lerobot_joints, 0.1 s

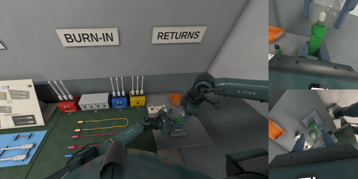R joints 101 75 -116 125 -96 76 167, 348 -315 158, 0 1 -100, -89 46 0, 55. L joints 31 -14 -67 53 -64 32 -98, 347 -318 76, -5 -99 -14, -100 5 0, 27. Torso joints 458. Base. Camera 112 -13 592, 73 -12 -67, -16 -99 0
{"right_j1.pos": 101.0, "right_j2.pos": 75.5, "right_j3.pos": -116.1, "right_j4.pos": 124.9, "right_j5.pos": -96.4, "right_j6.pos": 75.6, "right_j7.pos": 167.0, "right_grip.pos": 50, "left_j1.pos": 30.8, "left_j2.pos": -13.8, "left_j3.pos": -66.9, "left_j4.pos": 52.8, "left_j5.pos": -64.2, "left_j6.pos": 31.7, "left_j7.pos": -98.0, "left_grip.pos": 24, "t1.pos": 458.0, "forward.pos": 0.0, "left.pos": 0.0, "turn_left.pos": 0.0}

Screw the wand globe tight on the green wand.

{"right_j1.pos": 101.0, "right_j2.pos": 75.5, "right_j3.pos": -116.1, "right_j4.pos": 124.9, "right_j5.pos": -96.4, "right_j6.pos": 75.6, "right_j7.pos": 166.6, "right_grip.pos": 64, "left_j1.pos": 30.8, "left_j2.pos": -13.8, "left_j3.pos": -67.0, "left_j4.pos": 52.8, "left_j5.pos": -64.3, "left_j6.pos": 31.6, "left_j7.pos": -97.9, "left_grip.pos": 19, "t1.pos": 458.0, "forward.pos": 0.0, "left.pos": 0.0, "turn_left.pos": 0.0}
